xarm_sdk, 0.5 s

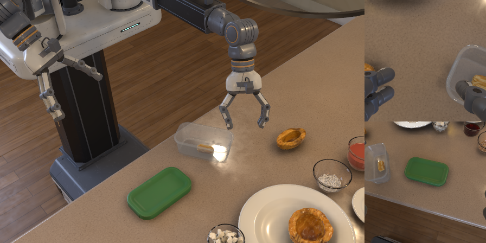R 556 -299 282, 57 26 -78, 35 -94 -6, 126, tips 0 -75 146, 12 74 147, -12 74 147. L 768 59 103, 33 -22 -92, -62 -79 -4, 67, tips 0 43 146, 12 -41 147, -12 -43 147. Camera 1299 -592 873, -57 46 -67, 66 75 -4
right.set_servo_cartesian([555.9, -298.9, 281.6, -175.6, -38.2, 17.5])
right.set_gripper_position(850)
right.move_thumb(0.0, -74.9, 145.6)
right.move_index(11.5, 73.6, 146.7)
right.move_middle(-11.5, 73.6, 146.7)
left.set_servo_cartesian([768.2, 59.4, 103.2, -177.8, -23.0, -39.0])
left.set_gripper_position(455)
left.move_thumb(0.0, 42.6, 145.6)
left.move_index(11.5, -41.3, 146.5)
left.move_middle(-11.5, -42.6, 146.8)

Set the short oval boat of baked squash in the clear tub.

right.set_servo_cartesian([555.7, -298.8, 281.7, -175.6, -38.3, 17.5])
left.set_servo_cartesian([825.3, 133.7, 92.4, -179.0, -26.3, -17.6])
left.set_gripper_position(457)
left.move_thumb(0.0, 42.8, 145.6)
left.move_index(11.5, -41.0, 146.6)
left.move_middle(-11.5, -42.4, 146.8)
